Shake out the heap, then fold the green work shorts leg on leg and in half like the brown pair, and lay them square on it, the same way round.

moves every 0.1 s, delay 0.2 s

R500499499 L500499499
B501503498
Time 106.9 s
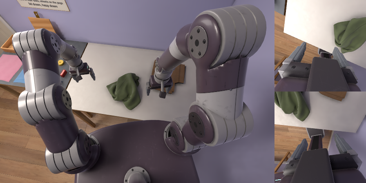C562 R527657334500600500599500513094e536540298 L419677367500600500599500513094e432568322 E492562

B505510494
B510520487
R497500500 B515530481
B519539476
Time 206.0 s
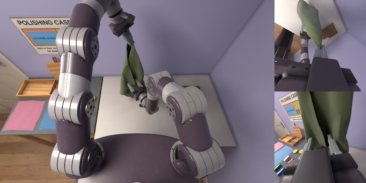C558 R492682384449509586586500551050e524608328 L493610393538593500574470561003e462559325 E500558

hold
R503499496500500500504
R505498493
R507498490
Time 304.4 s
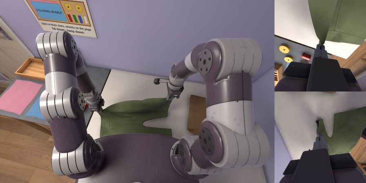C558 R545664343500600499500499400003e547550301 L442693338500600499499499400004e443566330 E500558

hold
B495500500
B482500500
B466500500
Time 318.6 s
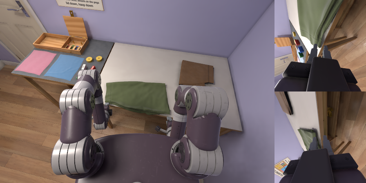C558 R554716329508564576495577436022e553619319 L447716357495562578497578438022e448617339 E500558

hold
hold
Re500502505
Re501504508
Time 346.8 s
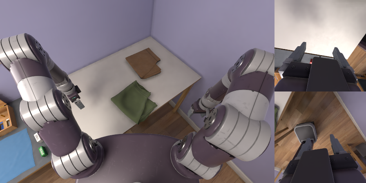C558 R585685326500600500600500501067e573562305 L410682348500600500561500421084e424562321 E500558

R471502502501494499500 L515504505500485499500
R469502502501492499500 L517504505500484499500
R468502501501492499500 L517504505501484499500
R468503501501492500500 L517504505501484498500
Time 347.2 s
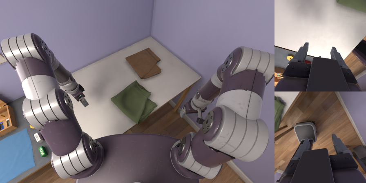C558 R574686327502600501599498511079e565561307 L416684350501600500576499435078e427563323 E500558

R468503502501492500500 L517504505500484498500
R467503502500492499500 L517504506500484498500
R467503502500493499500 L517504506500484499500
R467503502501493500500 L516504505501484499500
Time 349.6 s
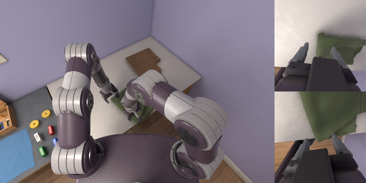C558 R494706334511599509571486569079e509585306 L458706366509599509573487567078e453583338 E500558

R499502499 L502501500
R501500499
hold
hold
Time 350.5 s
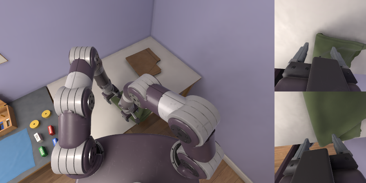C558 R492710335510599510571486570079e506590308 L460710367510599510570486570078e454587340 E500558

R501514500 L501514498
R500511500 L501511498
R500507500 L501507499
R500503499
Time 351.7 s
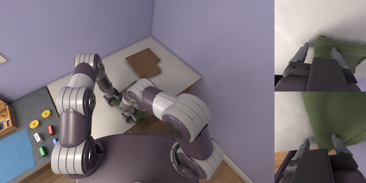C558 R492718335510599510570486570079e505597309 L460718367510599510570486570078e454594340 E500558

R501502499 L501501499
R501502499 L501501499
R501502499 L500502499
R501502500
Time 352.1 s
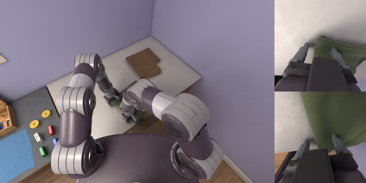C558 R492719336510599510570486570079e505598309 L460719367510599510570486570078e455595340 E500558

R501502500 L501501499
R501502500 L501501499
R501502499 L501501499
R501502499
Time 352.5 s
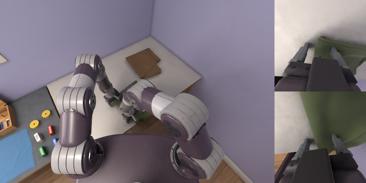C558 R492721336510599510570486570078e505599310 L460720367510599510570486570078e455596341 E500558

R501502499 L501500499
hold
hold
hold
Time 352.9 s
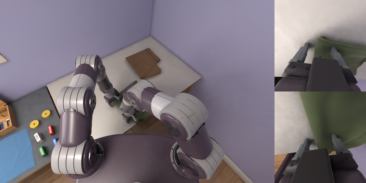C558 R492721336509599509571487570078e505600310 L460720367510599510570486570078e454596341 E500558

R501502499 L500500499
R501503499500499500500 L501502499499501501500
R501503499499499501500 L501503499498501502500
R502503499498500502500 L501503499498500503500
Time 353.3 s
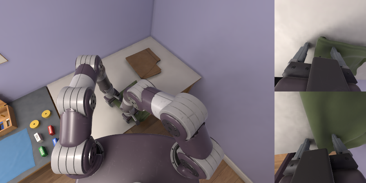C558 R492721336509599509570487570078e505600311 L460721367509599509571487570078e455597342 E500558

R502503499 L501503499498500503500
R501503499499500501500 L501503499498500502500
R501503499498500501500
R501502500499500501500 L501502499499500501500
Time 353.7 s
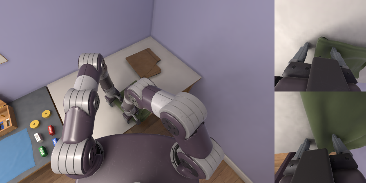C558 R492722336507600507571490570078e506599312 L460721367506600507571491570078e456597344 E500558

hold
hold
R501503499
hold
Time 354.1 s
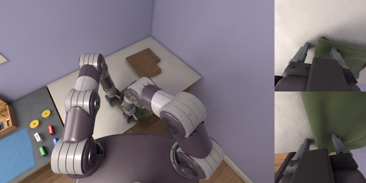C558 R492722337506600506571491570078e506599313 L461721368506600506571492570078e457597344 E500558

R502502499
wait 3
R502502499499500501494 L501502498499499501494
R503502500 L502502499
R504502501499500500488 L503503499500499500493
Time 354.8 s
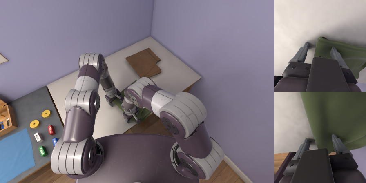C558 R492722337506600506571491570077e506599313 L461721368505600506571492570072e457597345 E500558

R503502501 L503502499
R503503501500500500494 L502502499500500500494
R504502501 L503502500500500500500
R504502501500500500493 L503502500500500499493
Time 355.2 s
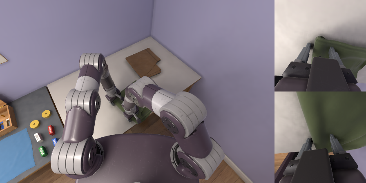C558 R493722338507600507571491570059e506599314 L462721369506600506571491570059e457597344 E500558

R504502501500500499500 L503502500501500499500
R504502501501500499494 L502502500501500500494
R504502501 L503502501501500500500
R504502501501500499493 L503501500501500499492
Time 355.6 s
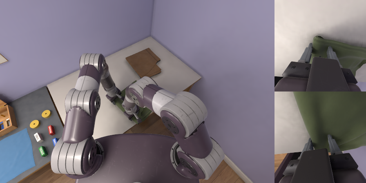C558 R494721339508599507571489570047e507599314 L463721370508599508570489570047e457597344 E500558

R504502502 L503501501501500499500
R504502501501500499493 L503502500501500499493
R504502501502500498500 L504502501502500498500
R504502501502500498492 L503502501502500498493
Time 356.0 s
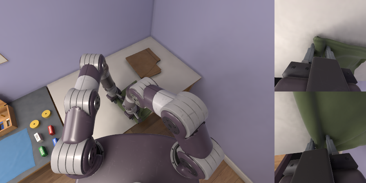C558 R495721340510599510570486570034e508600313 L464721371509599510570486570033e457597344 E500558

R505502502502500497500 L503501502502500498500
R505502502502500497492 L504501502502500498490
R504501501 L504501502502500498500
R504502500501500499492 L503501502501500499492
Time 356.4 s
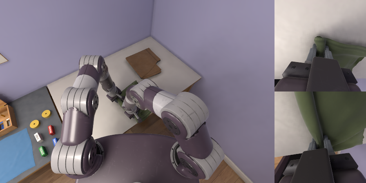C558 R496721341513598513570481569021e508601312 L465721372513598513570482570021e457598342 E500558

R504502500 L502500501
R503501500500500500491 L502501501501500500491
R503502499
R502502499500500500492 L501501501500500500493
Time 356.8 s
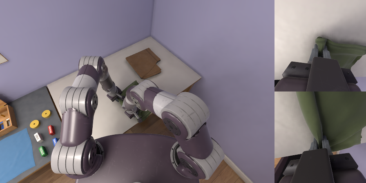C558 R497721342514598514569480569016e508601311 L466721372514598514569480569013e457598341 E500558

R502502499500500500492 L501501500500500500493
R502503499499500500492 L501502500500500500494
L501502500500500500494
L501501500500500500494
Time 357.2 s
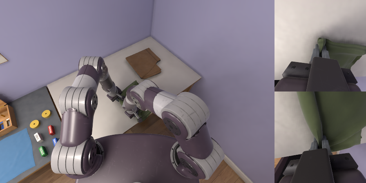C558 R497721342514598514569480569016e508601312 L466721373514598514569480569012e457598341 E500558

hold
L501502500
R502502498
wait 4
R503498500500500499500 L501497501
R504493501 L502492502501500500500
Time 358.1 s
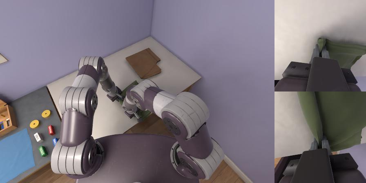C558 R497721342514598514569480569016e508601312 L466721373514598514569480569012e457598341 E500558

R505487501501500499500 L504486503502500499500
R506481502502500498500 L505480503
R506479502 L505478503502500499500
R505479502501501498500 L505478503502500499500
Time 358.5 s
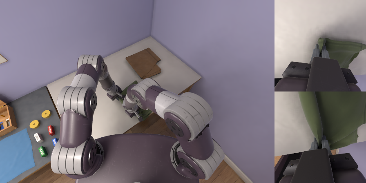C558 R499716342515598516569478569015e509596310 L467715373515598515569478569011e457593339 E500558

R505479503502501498500 L505478503502500498500
R505479503502500498500 L505478504
R505479503501500498500 L504479503501500499500
R505480502501500498500 L504480503502500498500
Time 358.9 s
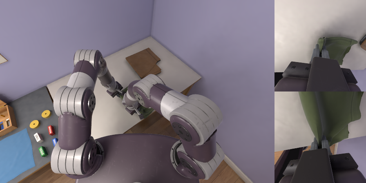C558 R500708344517597518569475568015e511591309 L469707375517597518569475568011e457588338 E500558

R504483502501500498500 L504483502
R503488501 L503487501
R502493500 L502493501
hold
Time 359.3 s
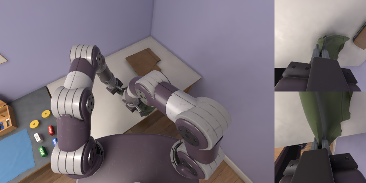C558 R502700346520596519568473568015e513584307 L470699377519596519568473568011e458580336 E500558

hold
R500500499501500500500 L500499499
hold
hold
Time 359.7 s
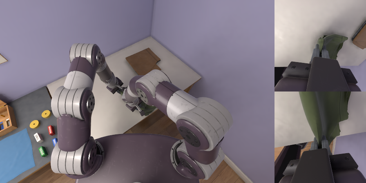C558 R502699346520596519568472568015e513584307 L471699377519596519568473568011e458580336 E500558

hold
R503494501 L502494501
R505488504500501500500 L505488504501501499500
R508482508 L508482508
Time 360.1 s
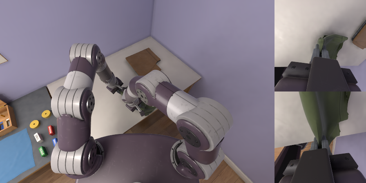C558 R502699346520596520568472568015e513583307 L471698377519596519568473568011e458579336 E500558

R510478510500501499500 L509478510501501499500
R510477511500502499500 L510477510502502499500
R510476511 L510477511502502498500
R510476511500502500500 L510476512
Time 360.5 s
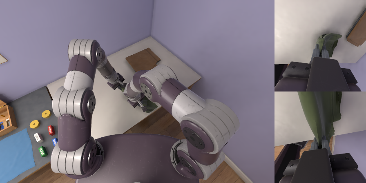C558 R506690351520596519570472566015e517577307 L474689381521596521569471566011e459574334 E500558

R510476511 L510475512501502498500
R510476512 L510476511
R510476512500502499500 L510476511502501499500
R509477511 L510477512502502499500
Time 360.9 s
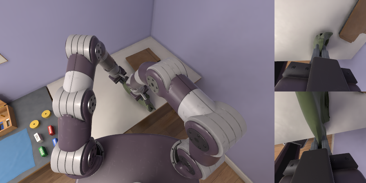C558 R510680356520596518571473565015e521570307 L478679387523595522570468564011e460569332 E500558

R509477512501502500500 L510477513501502498500
R509478513501502500500 L511479513501502498500
R508480513500502499500 L511480515502502498500
R506482514500503499500 L511482518502503498500
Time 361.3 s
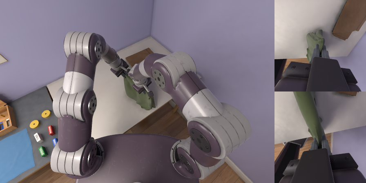C558 R514670362521596518573473563015e525565307 L483670392526594523571466562011e462566331 E500558

R506484515500504500500 L511484519502504498500
R506485515500504500500 L511485520502505498500
R505486515501505500500 L512486521502505498500
R504487516501505500500 L512487522502504498500
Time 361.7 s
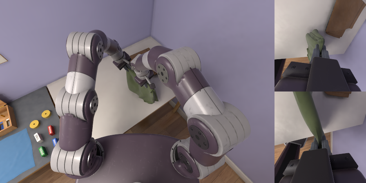C558 R516663368522596516576473560015e526564309 L488663401529593523573463557011e463568332 E500558

R504487516500504499500 L512487522502504498500
R504487516500504499500 L512487522502505497500
R504487516501505500500 L512488522502505497500
R503489513501504500500 L510490518502503498500
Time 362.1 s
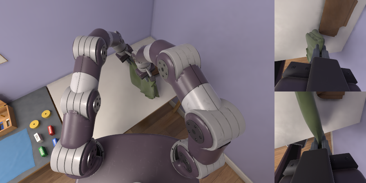C558 R518659375523596515579473555015e527564312 L492659410533592523576460552011e464572335 E500558

R503492508 L507492511501502499500
R502495503501501500500 L503494505
hold
hold
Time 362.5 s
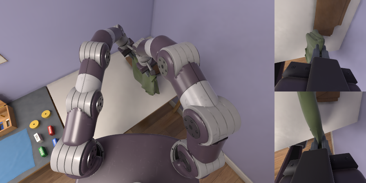C558 R519655380523596515581473551015e527565315 L496655417536591522577458548011e465581338 E500558

L500499498501500500500
R500499499
hold
hold
